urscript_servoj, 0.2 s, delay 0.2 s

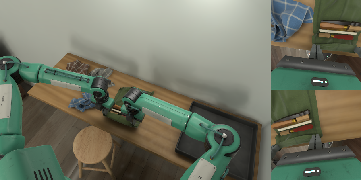R joints 99 17 -102 101 -81 80 -99, 520 11 64, -3 -1 -100, 1 -100 1, 2. L joints 105 42 -109 116 98 -78 71, 505 171 69, -3 0 -100, 0 -100 0, 3. Torso joints 578. Base. Camera 133 -191 927, 53 26 -80, 44 -90 0
servoj([1.7362, 0.2933, -1.7740, 1.7599, -1.4190, 1.4006, -1.7197]) # right
rq_move(250) # right
servoj([1.8399, 0.7403, -1.8947, 2.0215, 1.7153, -1.3674, 1.2306]) # left
rq_move(248) # left
set_torso([0.578])
set_base([0.000, 0.000, 0.0000])

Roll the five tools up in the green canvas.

servoj([1.7236, 0.2645, -1.7377, 1.5801, -1.3131, 1.4878, -1.8718]) # right
rq_move(248) # right
servoj([1.8310, 0.6837, -1.8578, 1.8375, 1.8417, -1.4595, 1.0965]) # left
rq_move(247) # left
set_base([0.000, 0.000, -0.0002])
